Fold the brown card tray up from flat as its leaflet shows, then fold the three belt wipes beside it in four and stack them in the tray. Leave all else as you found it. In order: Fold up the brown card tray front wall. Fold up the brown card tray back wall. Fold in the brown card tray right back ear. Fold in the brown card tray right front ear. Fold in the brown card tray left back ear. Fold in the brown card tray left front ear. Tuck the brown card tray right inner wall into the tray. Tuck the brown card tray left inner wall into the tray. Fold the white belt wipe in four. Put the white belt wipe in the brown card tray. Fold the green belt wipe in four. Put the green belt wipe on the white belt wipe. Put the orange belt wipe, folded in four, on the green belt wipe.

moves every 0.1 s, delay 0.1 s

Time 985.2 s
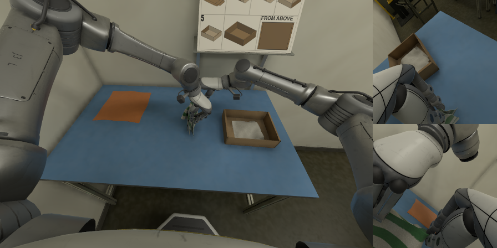C550 R514610384448585510415448507000t516537634i521550634m505545632r489552631e613568311 L512615354470595506405470508000t516464634i525450634m504447635r489449631e432517337 E505550

R525506497501500511500t502521492 L523505497501500506500t505462482
R523506497500500511500t502521492e505525487 L522505497501500506500t505462482
R522506497500500510500t502521492 L521505496501500505500t505462482
R522506497501500508500t502521492 L519505496501500504500t505462482
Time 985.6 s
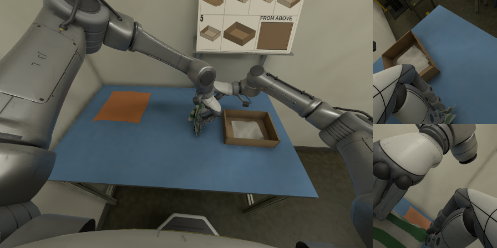C550 R523612383436576511424435506000t516537634i521550634m505545632r489552631e616579304 L521618353462592507408461508000t516464634i525450634m504447635r489449631e446517338 E505550

R522506497500500507500t502521492 L520505497501500504500t505462482
R521505497500500506500t502521492 L520504497501500504500t505462482
R521505497500500505500t502521492 L520504497501500503500t505462482
R521505498500499504500t502521492e496516493 L520504497500500503500t505462482
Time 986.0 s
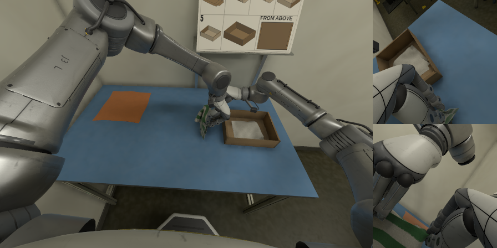C550 R533614383429569512431428506000t516537634i521550634m505545632r489552631e618585299 L530620353457590508411456508000t516464634i525450634m504447635r489449631e458519337 E505550

R521505498500499504500t502521492 L519504497500500503500t505462482
R521505497500500503500t502521492 L519504497501500503500t505462482
R521504497500500503500t502521492 L519504497501500503500t505462482
R521504497t502521492 L519503497501500502500t505462482
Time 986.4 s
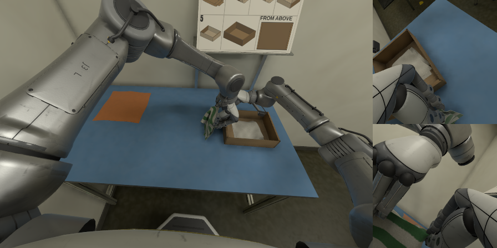C550 R542617382425565511435424506000t516537634i521550634m505545632r489552631e618590295 L539622352452587508413451508000t516464634i525450634m504447635r489449631e469523335 E505550

R521504498500500502500t502521492e497509497 L519503497t505462482
R521504498t502521492e497509497 L519503497500500501500t505462482
R520504497t502521492 L519503497t505462482
R521504497t502521492 L520503497t505462482
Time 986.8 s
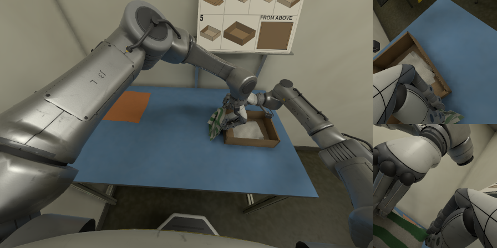C550 R552619381424564512436423506000t516537634i521550634m505545632r489552631e619593293 L547624351450586507414450508000t516464634i525450634m504447635r489449631e478527333 E505550

R521504497t502521492 L520503497501500499500t505462482
R521504498t502521492 L520503497t505462482
R520504498t502521492 L519503497t505462482
R520504497t502521492 L519503497t505462482
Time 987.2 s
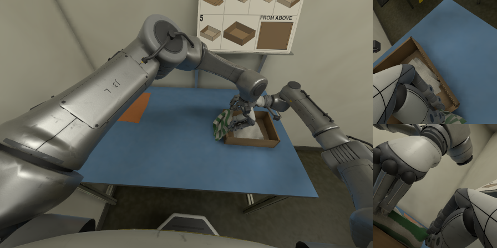C550 R561621380424564511436423506000t516537634i521550634m505545632r489552631e620592292 L556625351451587508414450508000t516464634i525450634m504447635r489449631e485531330 E505550

R520505497500500498500t502521492 L519504497500500498500t505462482
R520506497500500495500t502521492e502491505 L519505497500500496500t505462482
R519505498500500493500t502521492 L517505497500500494500t505462482e505522499
R518505498500500491500t502521492 L517505497500500493500t505462482e501524502
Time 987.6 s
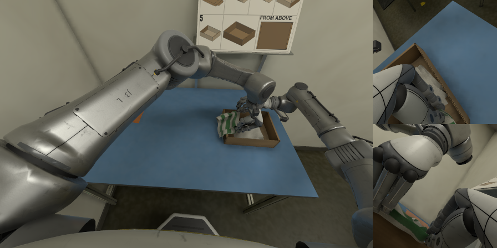C550 R570625380428568512432427506000t516537634i521550634m505545632r489552631e622590292 L565628350455589507412454508000t516464634i525450634m504447635r489449631e490539329 E505550

R517507497499500489500t502521492 L516506498500500492500t505462482e500526500
R517508497499500489500t502521492 L517507497500500491500t505462482
R517507498499500489500t502521492 L517506497500500491500t505462482
R516508498499500488500t502521492 L516507497500500491500t505462482
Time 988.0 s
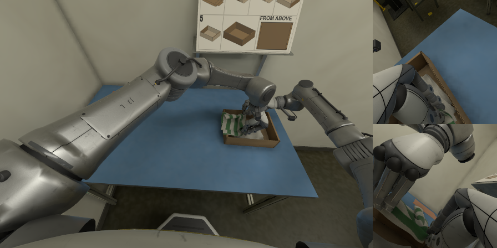C550 R579629379439579510422438507000t516537634i521550634m505545632r489552631e625586291 L574631349465594507407465508000t516464634i525450634m504447635r489449631e490546328 E505550

R516508498499500487500t502521492 L516509498499500490500t505462482
R515509497499500486500t502521492 L516509498499500489500t505462482
R514509497499500485500t502521492 L515509497500500489500t505462482
R515509497499500484500t502521492 L515510497500500490500t505462482
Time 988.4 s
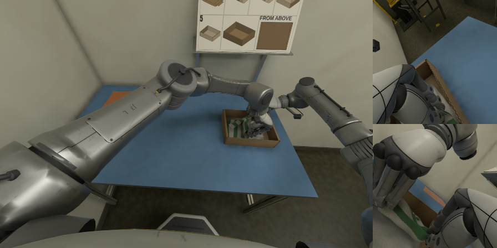C550 R587634378456589509411455508000t516538634i521551634m505545632r489552631e627582290 L582636348479598505403479509000t516464634i525450634m504447635r489449631e490553328 E505550

R515509498499500483500t502521492 L515510497500500490500t505462482
R514510498499500482500t502521492 L515510497500500489500t505462482
R512510498499500483500t502520492e502488505 L513509498500500489500t505462482
R509508498499500485500t502520492 L511507498499500490500t505462482
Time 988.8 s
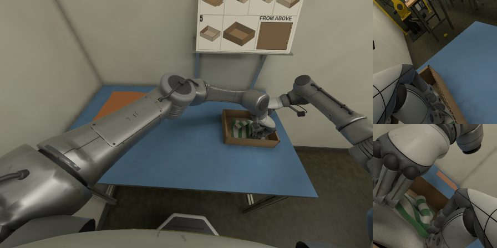C550 R594639378479598507403479508000t517538634i521551634m505545632r489552631e630577290 L589640348493600504401493509000t516464634i525450634m504447635r489449631e489562327 E505550

R508506499499500488500t502520492 L509506498499500491500t505462482
R506505498500500491500t502520492 L506505498500500493500t505462482
R503502499500500494500t502521492 L503503498500499495500t505462482
Rt502521492 Lt505462482
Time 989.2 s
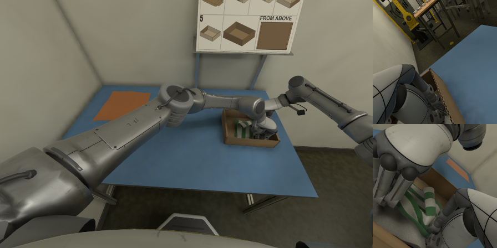C550 R598642377493600506401492509000t517538633i521551634m505545632r489552631e631575291 L593643347503600503400503509000t516464634i525450634m504447635r489449631e488568326 E505550

R499499499t502521492 Lt505462482
Rt502521492 Lt505462482
Rt502521492 Lt505462482
Rt502521492 Lt505462482
Rt502521492 Lt505462482
Rt502521492 L498498498t505462482
Rt502521492 Lt505462482
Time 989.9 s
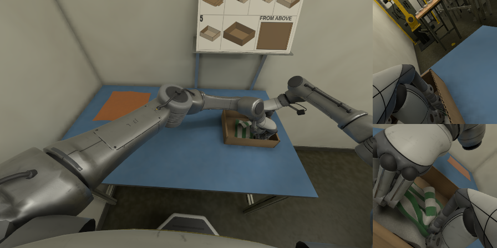C550 R598642377493600506401493509000t517538633i521551634m505545632r489552631e630575291 L593643347504600503400504508000t516464634i525450634m504447635r489448631e488568326 E505550

Rt502521492 Lt505462482
Rt502521492 Lt505462482
Rt502521492 Lt505462482
Rt502521492 Lt505462482
Rt502519493i500488495m500500499 Lt504464484i494519490r500499500
R499500499t501511496i502497498m501508501r500507501 L498500498t502476491i498507496m502502497r500492501
Rt499498500i503513502m501523506r500514500 L498501498t499498499i501488501m501488501r500487501
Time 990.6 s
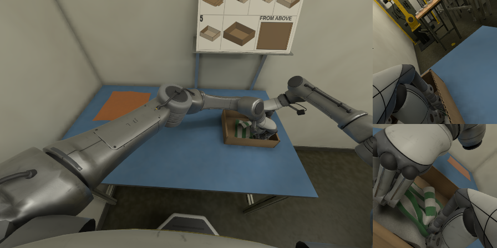C550 R598642377493600506401493509000t517538633i524551635m506547632r489553632e630575291 L593643347504600503400504508000t516463634i525449635m504446635r489446632e488568327 E505550

R498500499t498491501i501521501m501523503r500518501 Lt498510500i501479501m502485500r500477501
Rt498489501i500520501m500514500r500511500 L499500499t498513501i500480501m501481500r500484500
R497499499t499492501i500517498m500508499r500508499 Li499485500m501487500r500491499
R496499499i500511498r500504499 L498499499t499504500i499495499m500494500
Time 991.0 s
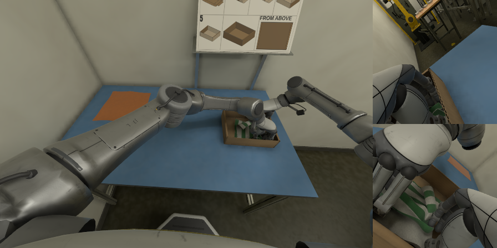C550 R597642377493600506401493509025t515530634i524572635m506570635r489570632e630575291 L593644347504600503400504508031t515473634i525426636m506426635r489425632e488569326 E505550

L497498499
L497498499t500499500
R498498499i500498501 L497498499
Ri500495502
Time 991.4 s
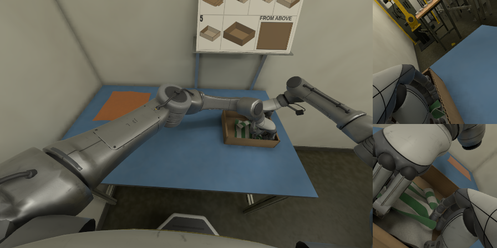C550 R597642377493600506401493509031t515528634i525578634m506572635r489573631e630575291 L592643347504600503400504508032t515473634i525425635m506425635r489425632e487568327 E505550

R498497499i500494501 L498497499
R499496499 L499495498
R499494499 L499493498
R500492498 L498492499
